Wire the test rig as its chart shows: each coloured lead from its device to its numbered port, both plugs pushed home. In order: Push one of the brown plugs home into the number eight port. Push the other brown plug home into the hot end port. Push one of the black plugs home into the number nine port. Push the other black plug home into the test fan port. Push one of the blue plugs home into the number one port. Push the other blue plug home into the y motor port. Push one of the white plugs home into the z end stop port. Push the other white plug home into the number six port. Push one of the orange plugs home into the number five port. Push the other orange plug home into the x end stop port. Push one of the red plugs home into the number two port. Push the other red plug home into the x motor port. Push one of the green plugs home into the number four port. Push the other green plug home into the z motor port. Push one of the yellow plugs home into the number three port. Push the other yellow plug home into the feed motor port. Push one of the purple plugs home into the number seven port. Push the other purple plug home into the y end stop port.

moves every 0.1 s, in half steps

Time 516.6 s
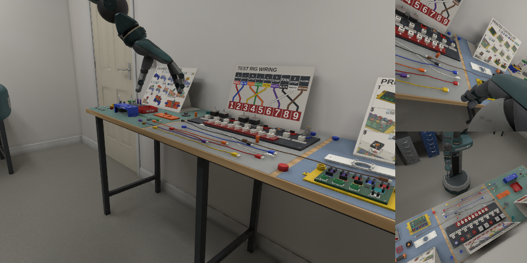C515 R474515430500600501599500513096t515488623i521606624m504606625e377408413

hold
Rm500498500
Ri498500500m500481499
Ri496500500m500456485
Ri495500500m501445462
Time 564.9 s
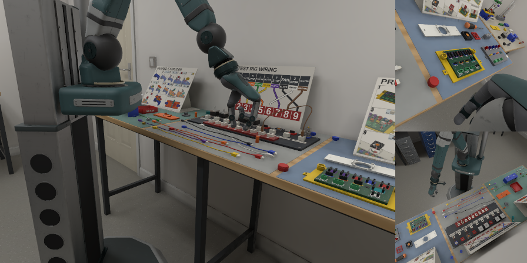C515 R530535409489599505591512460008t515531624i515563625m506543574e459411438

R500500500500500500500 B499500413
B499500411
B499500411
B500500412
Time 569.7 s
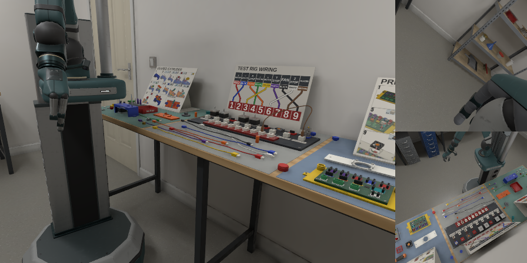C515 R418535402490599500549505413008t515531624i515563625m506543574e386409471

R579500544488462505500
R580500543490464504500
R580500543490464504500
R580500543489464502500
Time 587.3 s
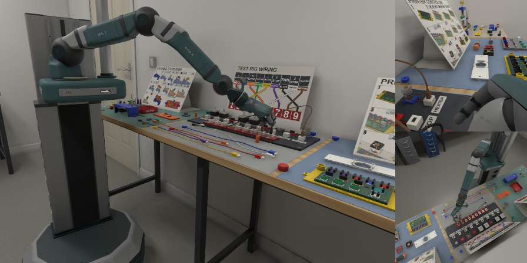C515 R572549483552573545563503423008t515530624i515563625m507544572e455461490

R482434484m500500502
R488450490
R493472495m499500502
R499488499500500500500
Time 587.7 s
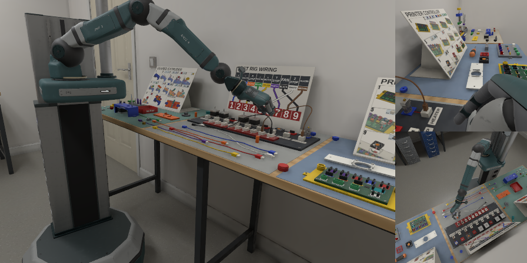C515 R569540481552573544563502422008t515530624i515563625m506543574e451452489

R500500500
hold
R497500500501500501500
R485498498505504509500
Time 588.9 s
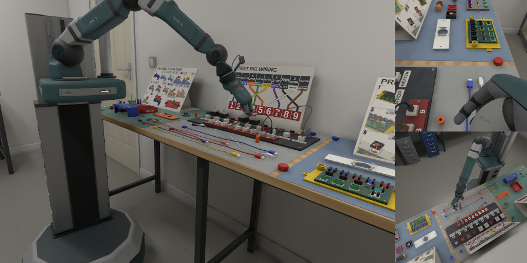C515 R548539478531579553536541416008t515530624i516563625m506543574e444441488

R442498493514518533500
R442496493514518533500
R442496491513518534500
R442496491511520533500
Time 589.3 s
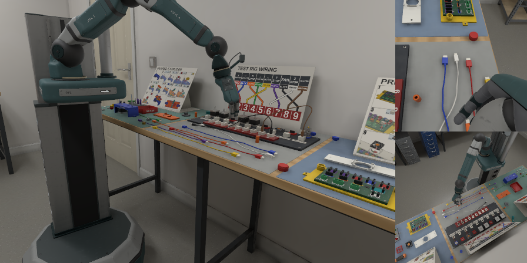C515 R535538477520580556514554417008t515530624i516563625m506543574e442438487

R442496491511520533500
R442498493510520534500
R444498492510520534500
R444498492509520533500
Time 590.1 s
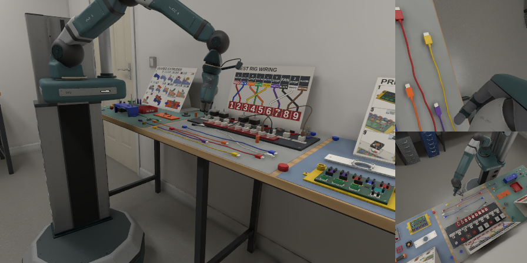C515 R511537473501579562463558427008t515530624i516563625m506543574e441438483

R444498492504520534500
R442498493504520534500
R444500495503520535500
R444498495503520535500
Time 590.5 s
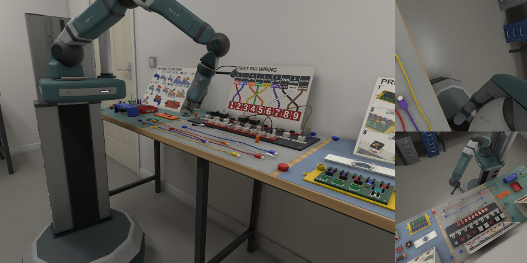C515 R499537472491576564439547436008t515530624i516563625m506543574e442440481

R444498495503518535500
R444498495503518535500
R445500494503518535500
R449498495501516534500
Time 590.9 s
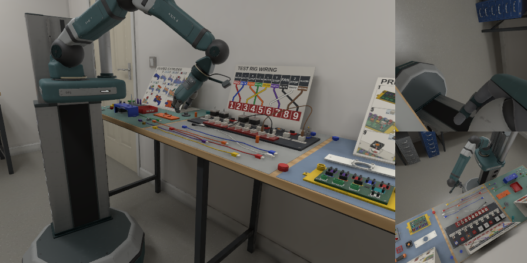C515 R487536470481572567422530445008t515530624i516563625m506543574e443443478

R455498495500514530500
R462500497499512525500
R469500499499510520500
R483500499
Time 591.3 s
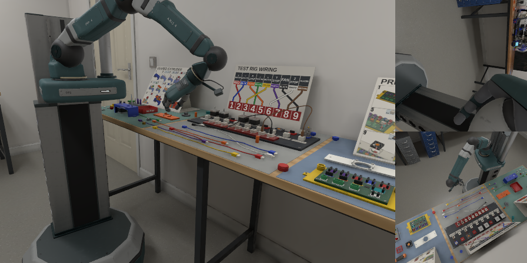C515 R479536469476569568414517452008t515530624i516563625m506543574e444445475

R493500501501502504500
R499500501
hold
B499500501
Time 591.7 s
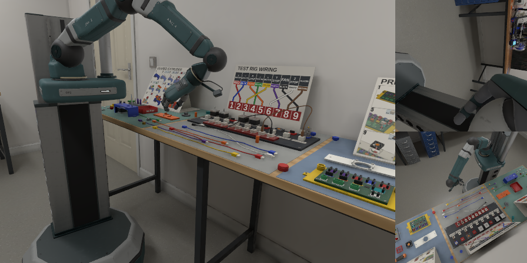C515 R479536469475569568414516452008t515530624i516563625m506543574e444445475

R500500500500500500500 B495500509
B485500525
R500498503 B475499544
R498498507 B466498559
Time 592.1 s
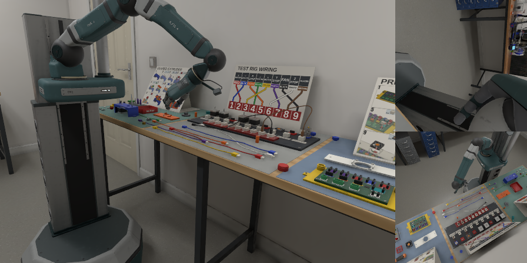C515 R478536485469569566418516445008t515530624i516563625m506543574e443445484

R498498507 B461498567
R500500503 B458497569
B460498567
B465498560
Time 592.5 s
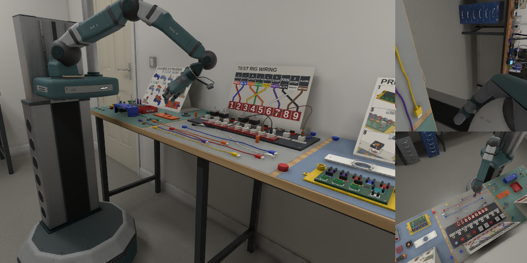C515 R470536520457569558430516430008t515530624i516563625m506543574e436445512

B473499545
B482499530
R500500494 B494500513
R502500493 B510500511
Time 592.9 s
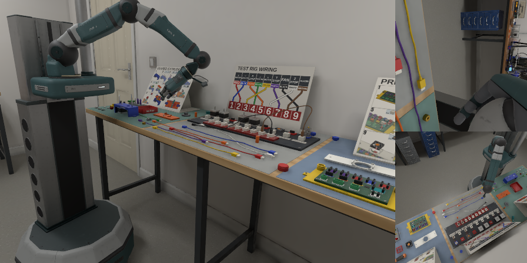C515 R466535533453569555436516425008t515530624i516563625m506543574e431445526

B527500520
B542501536
R503502500 B553502548
B559503553
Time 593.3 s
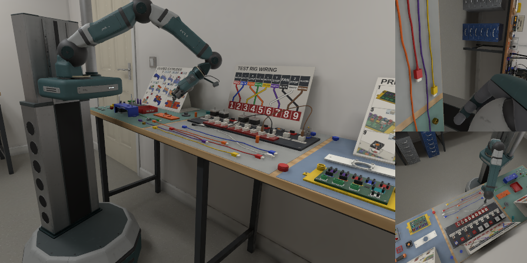C515 R481536535448569550444516419008t515530624i516563625m506543574e444445524

B560503553
R500500503 B557503550
B549502542
R499500501 B537501531
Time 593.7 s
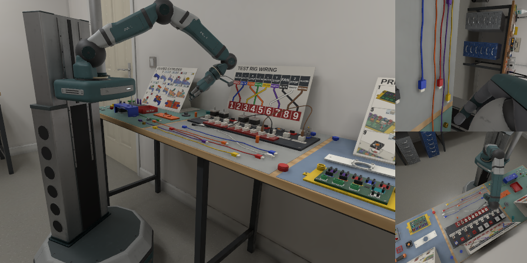C515 R498536542441569542455516412008t515530624i516563625m506543574e464445527

B521500517
R497498497
hold
hold
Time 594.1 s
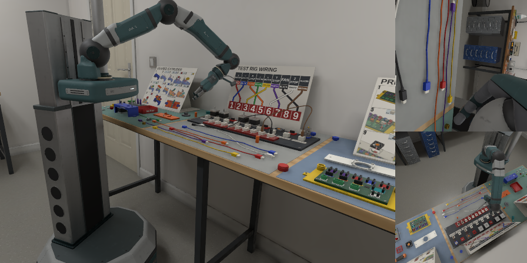C515 R500536543440569541457516411008t515530624i516563625m506543574e468445528

hold
hold
hold
hold
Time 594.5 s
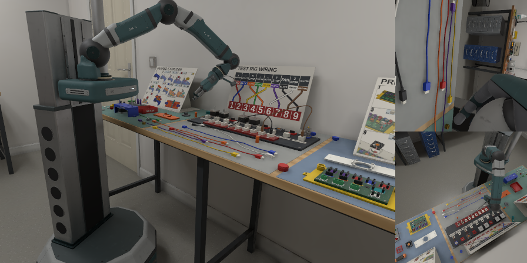C515 R500536543440569541457516411008t515530624i516563625m506543574e468445527

R500526494497504506500
R500552489493506510500
R499572484489508515500
R498574483488508517500
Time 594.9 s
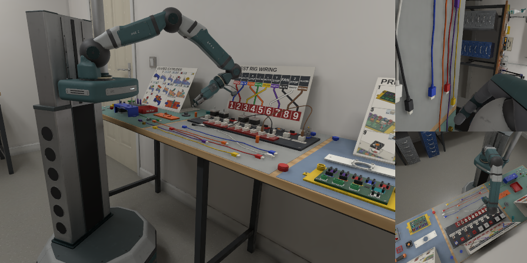C515 R500546541437566540452507413008t515530624i516563625m506543574e473453528

R496568484489508515500
R498552489493506510500
R500528494496504504500
R499510499
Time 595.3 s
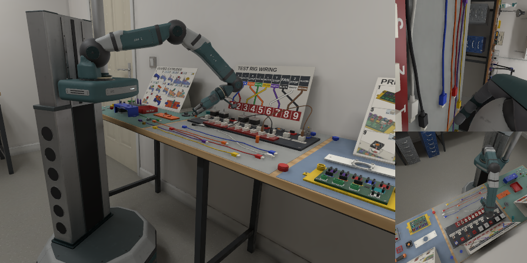C515 R500555539434564539449500414008t515530624i516563625m506543574e477465527

R500500500500500500500
hold
hold
R500528500t500499500i500501500
R500554500
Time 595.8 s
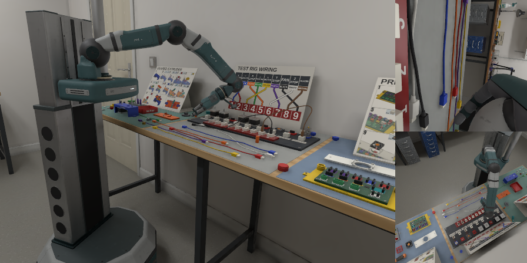C515 R500557539434564539449500414008t515530624i516563625m506543574e478467527

R500564500
R501552501
R500532500
hold
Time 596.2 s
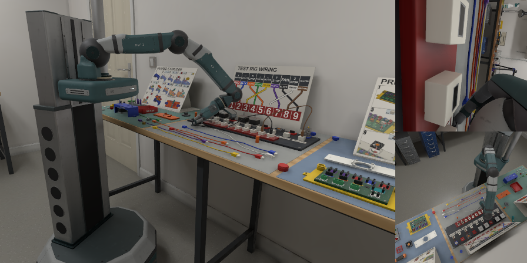C515 R500567539434564539449500414009t514530624i515564625m506543574e479475528

Rt501501500
Rt501505499i500497499m500500499
Rt501509498i501493498m500500497
Rt502512497i502489497
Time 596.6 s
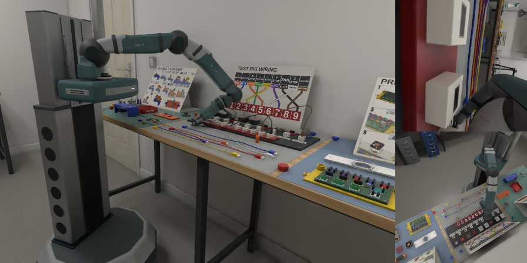C515 R500567539434564539449500414003t515535623i515562624m506544572e479475528

R500500500m500500497
R501480501m500500497
R500452500t501505499m500500497
R500424500t500504499i500495499m500500497
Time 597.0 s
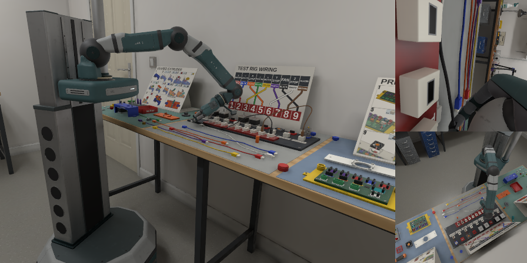C515 R500561539434564539449500414000t516537623i516558624m506544569e479471528

R500410500t500501500i500499500m500500497
R500410500t500501500i500500501m500500497
R500418500i500499500
R500434500m500501498
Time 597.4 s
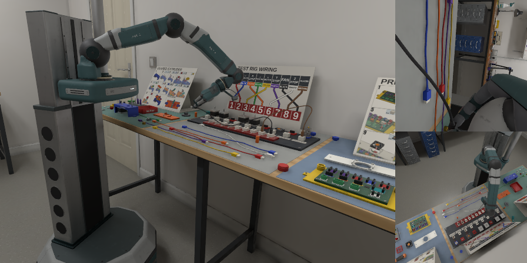C515 R500544539434565539449500414000t515537623i516559625m506544566e475459527

R500450500t500503499i500497499m500501499
R500472500
hold
Rm500500501
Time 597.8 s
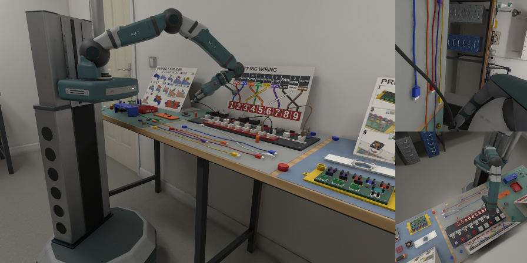C515 R500539539434564539449500414000t515537623i516559625m506545565e473455526

hold
hold
hold
R510498493506500492500
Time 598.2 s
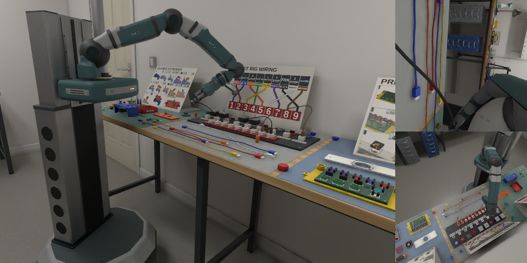C515 R500539539434564539449500414000t515537623i516559625m506545566e474455526

R523498487512500483500
R535496479516500477500t501502500
R541496476518500472500
R545496475518498470500
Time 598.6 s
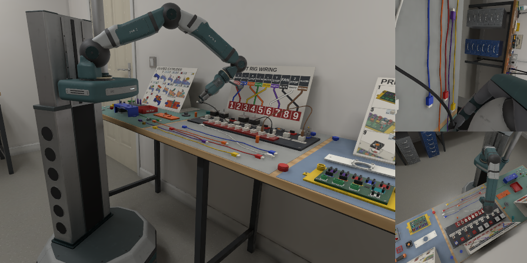C515 R508539535445569547451519415000t516537623i516559625m506545566e472450522

R546496474518496467500t500504499
R546496474517496465500t500503499
R546496474516494464500t500504499i500496499m500500499
R548496475513492464500t501505499i501495499
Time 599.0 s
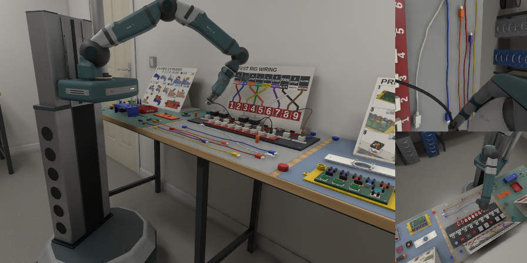C515 R519538530461574554461540417000t515537623i516559625m506545565e470444517

R548496475513492464500t501506498i501494498m500500498
R546496476510492464500t501507498i501493498
R546496476510490464500t501508497i501492497
R546496476507490463500t501509497i501491497m500500499
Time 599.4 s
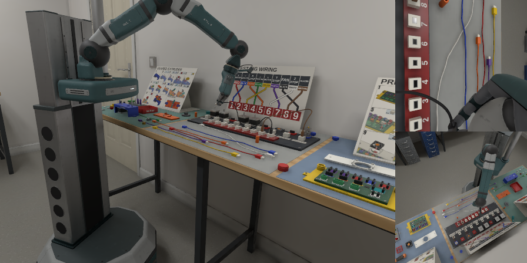C515 R529538525476578558479555419000t516538623i516558624m506545564e466438513

R548498475507490463500t501510497
R548496475504488463500
R546496476504488463500
R546496476501488463500
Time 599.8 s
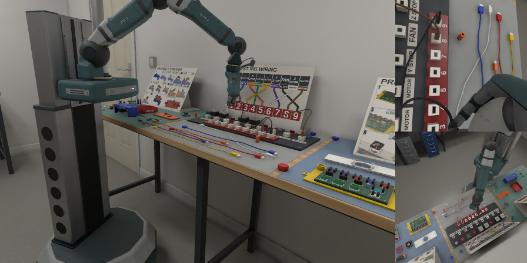C515 R539537520491580560501560420000t516538623i516559625m506545563e463435510

R546498476500488465500
R548498475499488463500
R548498475499488463500
R545498475496486463500
